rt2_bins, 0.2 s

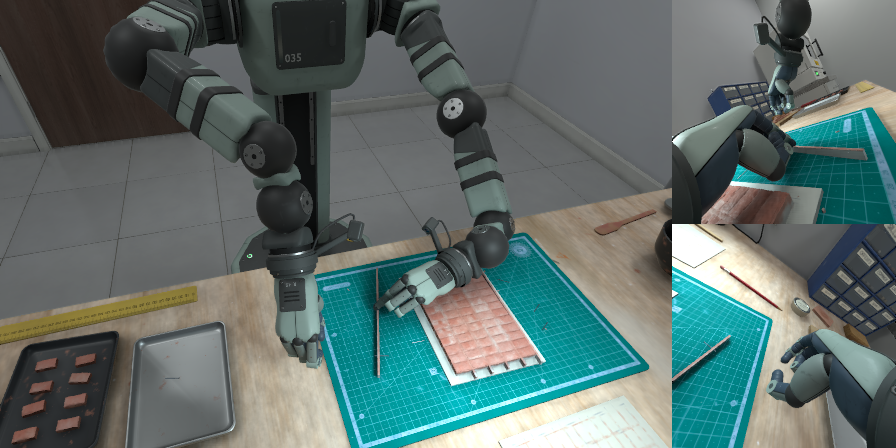R 666 -123 44, 7 22 -97, 94 -34 -1, 6, tips 15 26 91, 15 53 92, 5 37 62, -8 34 55. L 601 -6 16, -6 -74 -67, -51 60 -62, 0, tips 18 -38 67, 14 -42 105, 5 -37 63, -9 -34 56. Camera 965 -196 544, -71 22 -66, 28 96 2

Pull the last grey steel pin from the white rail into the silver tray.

0 133 162 126 136 124 128 236 128 128 128 128 128 128 128 128 128 128 128 128 128 128 128 128 128 128 255 128 128 128 128 128 128 128 128 128 128 128 128
